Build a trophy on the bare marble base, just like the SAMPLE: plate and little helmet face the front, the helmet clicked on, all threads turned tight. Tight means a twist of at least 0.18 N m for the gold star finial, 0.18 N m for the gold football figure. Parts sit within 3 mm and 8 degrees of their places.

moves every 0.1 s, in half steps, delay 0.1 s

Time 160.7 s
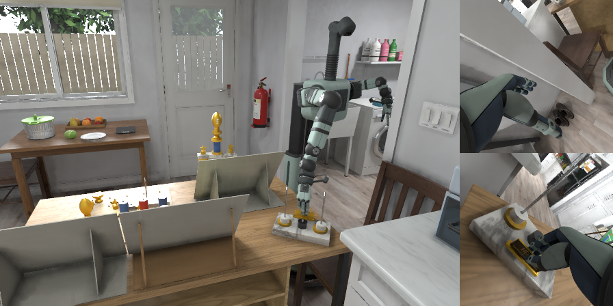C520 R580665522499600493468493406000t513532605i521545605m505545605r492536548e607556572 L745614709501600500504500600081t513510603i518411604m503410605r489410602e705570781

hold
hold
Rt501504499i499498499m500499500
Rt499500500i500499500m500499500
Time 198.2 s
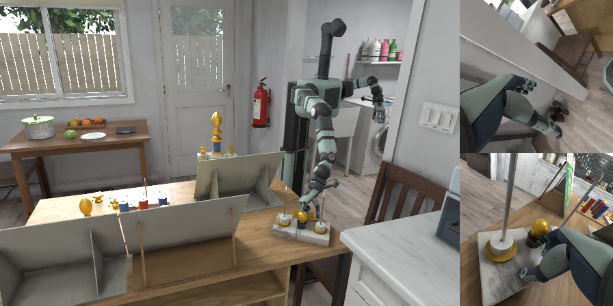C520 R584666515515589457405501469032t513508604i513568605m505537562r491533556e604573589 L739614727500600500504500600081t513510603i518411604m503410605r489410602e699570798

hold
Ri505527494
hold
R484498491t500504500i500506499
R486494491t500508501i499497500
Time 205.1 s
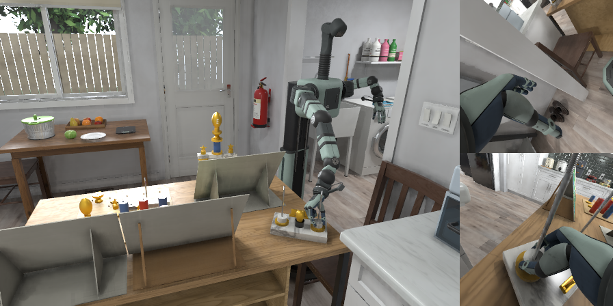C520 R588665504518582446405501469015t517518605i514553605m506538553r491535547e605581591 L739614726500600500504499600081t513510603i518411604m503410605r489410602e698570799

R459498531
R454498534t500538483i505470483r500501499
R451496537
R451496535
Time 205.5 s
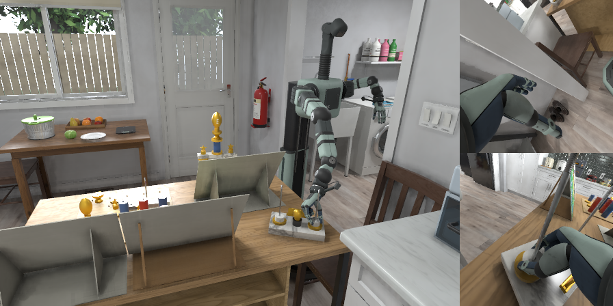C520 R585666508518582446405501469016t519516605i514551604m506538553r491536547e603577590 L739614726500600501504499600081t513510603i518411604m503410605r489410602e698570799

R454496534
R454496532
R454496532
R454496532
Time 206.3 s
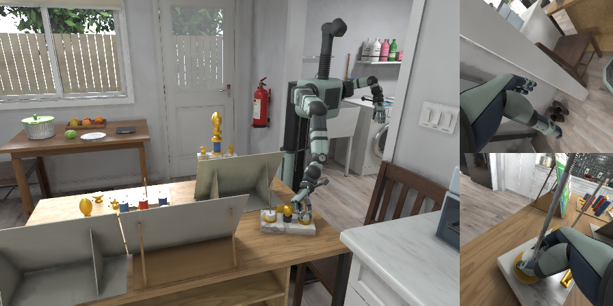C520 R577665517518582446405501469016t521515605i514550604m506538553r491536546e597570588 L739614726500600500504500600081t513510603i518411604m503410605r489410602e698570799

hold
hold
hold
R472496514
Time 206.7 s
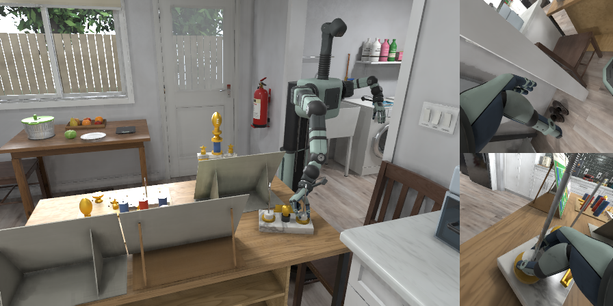C520 R575665517518583447405500469016t521515605i514550604m506538553r491536546e597569588 L739614726500600500504500600081t513510603i518411604m503410605r489410602e698570799

R464496520
R456496526
R453496529
R451496529
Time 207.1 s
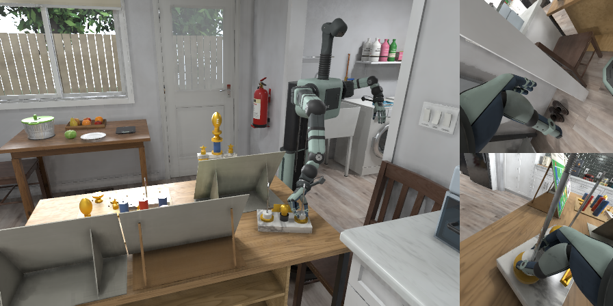C520 R573665519518582446405501469016t521515605i514550604m506538553r491536546e595568588 L739614726500600501504499600081t513510603i518411604m503410605r489410602e698570799

R451496529
R452496527
R454496525
R462496520
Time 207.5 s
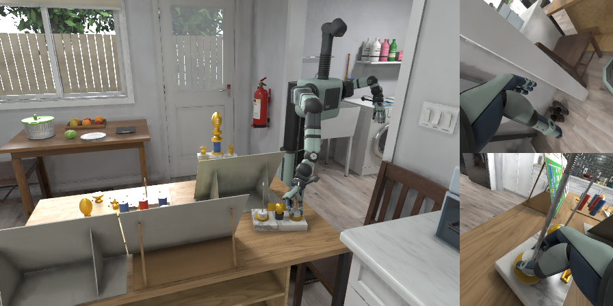C520 R569665523518582446405501469016t521514605i514549604m506538553r491536546e592566588 L739614726500600500504500600081t513510603i518411604m503410605r489410602e698570799

Rt498532490i503480490
R479496506t499511498i501493497
R485496501t500499500i500501500
hold
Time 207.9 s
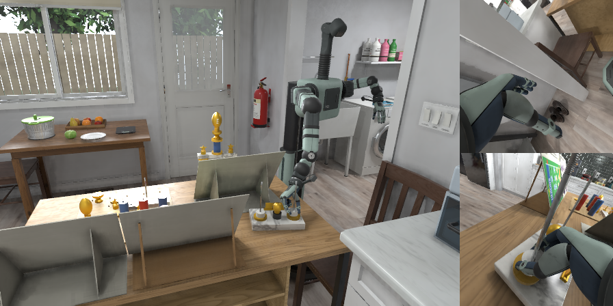C520 R566665524517583447405500469018t522512605i514549603m506538553r491536546e591566588 L739614726500600500504500600081t513510603i518411604m503410605r489410602e698570799

R491498501t499501500
R494498500i500502501
Rt499502499i500504500
R495496503t496502499i500509501m500499503r500499503
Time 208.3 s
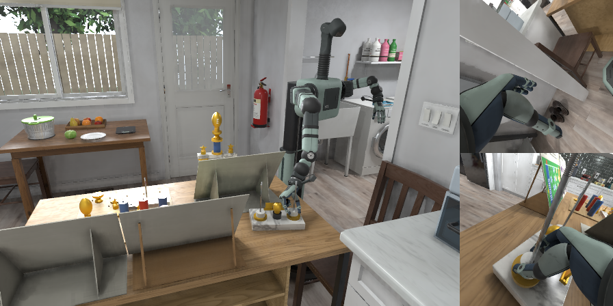C520 R566665524517583447405500470023t522508605i514551604m506538553r491536546e591566588 L739614726501600500504500600081t513510603i518411604m503410605r489410602e699570798

Rt492501499i499513501m500499506r500498505
R495496503t490499500i499516502m500498506r501498506
Rt490500500i499512501m500500505r501499505
Rt491502500i499510500m500500504r500499504
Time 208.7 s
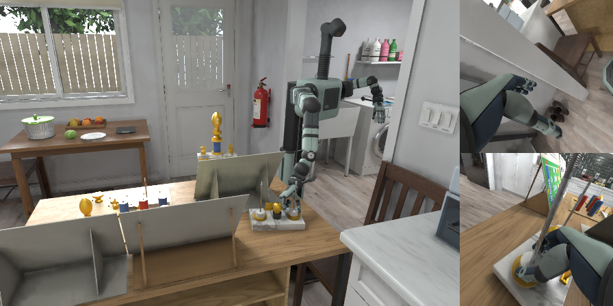C520 R566665524517583447405500469032t515505604i513564606m506536558r492534552e591566588 L739614726501600500504500600081t513510603i518411604m503410605r489410602e699570798

Ri499508499r500500503
Rt496504500i499507499
Rt499504500i499507499
hold
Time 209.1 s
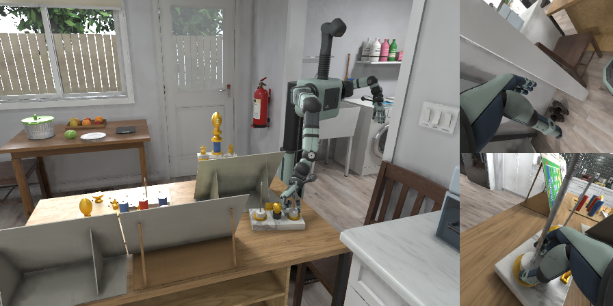C520 R566665524517583447405500469034t508506604i513570605m506536562r492534555e591565588 L739614726500600500504500600081t513510603i518411604m503410605r489410602e699570799

R491496501t501504500
R496488505t502504501m499500501
R503476509t503504501
R506456514e506454502
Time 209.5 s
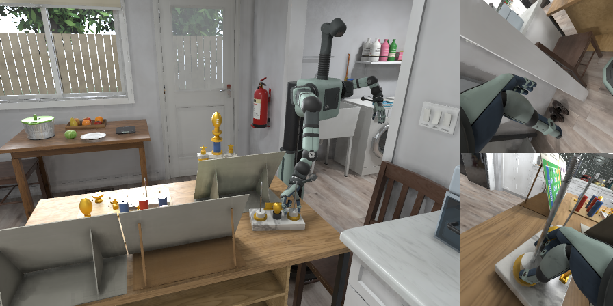C520 R567664524517583447405500469034t509507604i512573605m505536562r492534555e591565588 L739614726500600500504500600081t513510603i518411604m503410605r489410602e699570799

R505434516t503503500i500500501
R506412514500498500500t502499500i500497501
R505400512502498501500t501498500
R505394506504496501500i500497500
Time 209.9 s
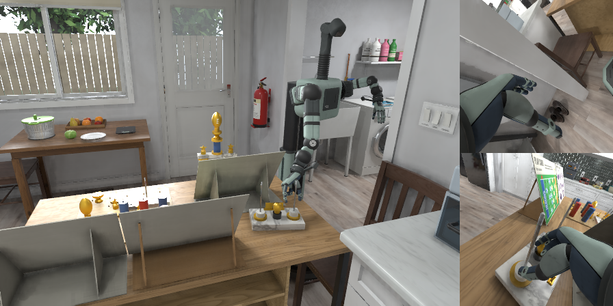C520 R568649527517583447405500469032t512510605i512574606m505536563r492534555e590551590 L738614726501600500504500600081t513510603i518411604m503410605r489410602e699570798

R505392497504494501500t500498500
R514394483506488502500
R527398467507482504500
R543410451511478506500
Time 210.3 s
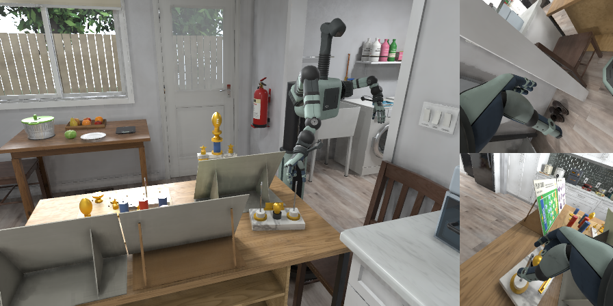C520 R570626526519585451407499462033t512508605i512571605m505536563r492534555e588532596 L738614726501600500504500600081t513510603i518411604m503410605r489410602e699570798

R553422439511474506500
R559432433513472506500
R562438429512470508500
R568454425512470508500
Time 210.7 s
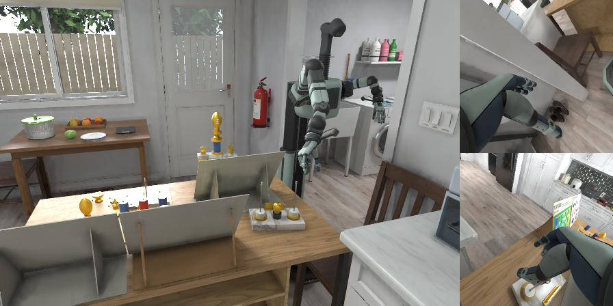C520 R582610513524590463416499445033t512508605i512571605m505536563r492534555e592525600 L739614726501600500504500600081t513510603i518411604m503410605r489410602e699570798

R568474425513472506500
R546488447507482504500
R517496480502492501500
hold
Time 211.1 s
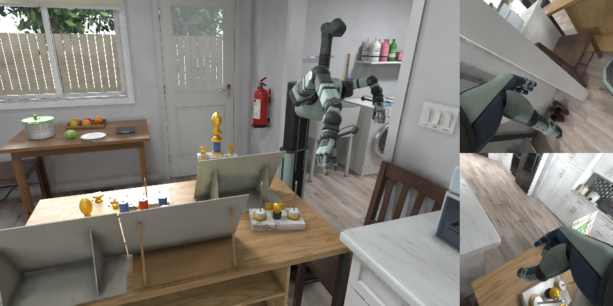C520 R593606500525593473426500432033t512508605i512571605m505536563r492534555e599531596 L739614726500600501504499600081t513510603i518411604m503410605r489410602e699570798

hold
hold
hold
B498500500
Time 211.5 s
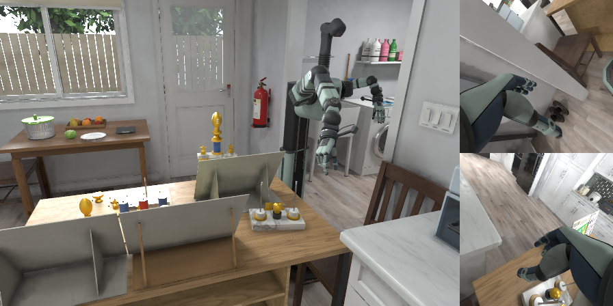C520 R593605501526593473427500432033t512508605i512571605m505536563r492534555e599531596 L738614727501600500504500600081t513510603i518411604m503410605r489410602e699570798

B489498499
B477496498
R491494508 B464493497
B453491497
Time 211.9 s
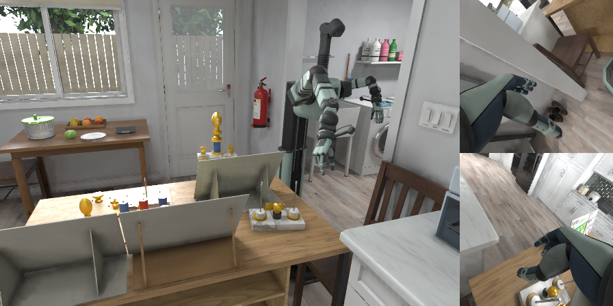C520 R589606504525593473426500432033t512508605i512571605m505536563r492534555e595531599 L735615729500600501504499600081t513510603i518411604m503410605r489410602e695570801

B444490496
R495500503500500500500 B438489496
B436488495
B435488495
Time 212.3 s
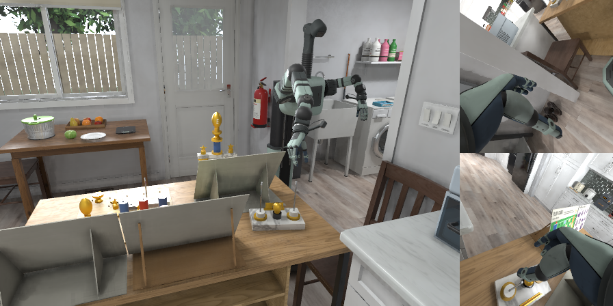C520 R567605522525593472426500433033t512508605i512571605m505536563r492534555e577531615 L716614746501600500505500600081t513510603i518411604m503410605r489410602e679570816

B438489495
B443490496
R502498501 B451491497
B461493498
